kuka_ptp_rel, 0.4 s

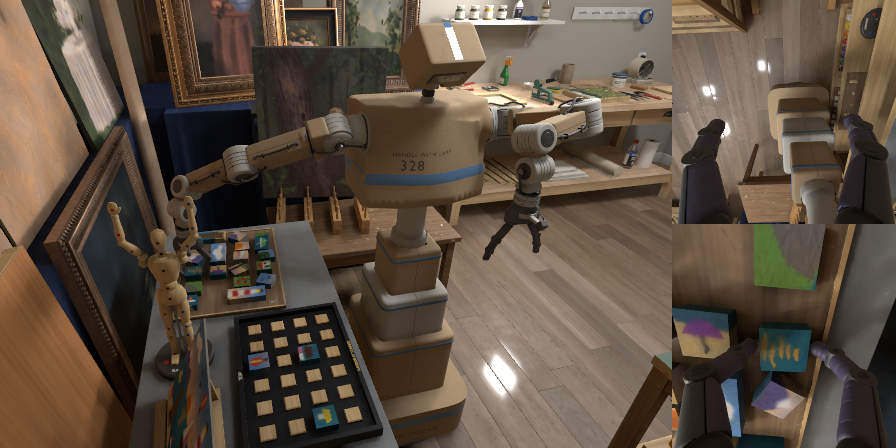R joints -22 75 -112 28 54 29 -139, -65 -749 772, 1 0 -100, 0 -100 0, 57, tips 0 -37 146, 0 37 147. L joints 110 7 -101 88 -82 20 -100, 395 104 1023, 0 0 -100, 0 -100 0, 126, tips 0 75 146, 0 -74 147. Torso joints 535. Base. Camera 1184 -592 1648, -83 23 -50, 25 97 2

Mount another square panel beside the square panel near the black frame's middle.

R: PTP_REL {A1 -0.02, A2 0.00, A3 0.07, A4 0.03, A5 -0.05, A6 0.04, A7 -0.06}
R: GRIP(47.3)
R: SET_thumb({thumb_x 0.0, thumb_y 5.2, thumb_z 0.0})
R: SET_index({index_x 0.0, index_y -5.3, index_z 0.0})
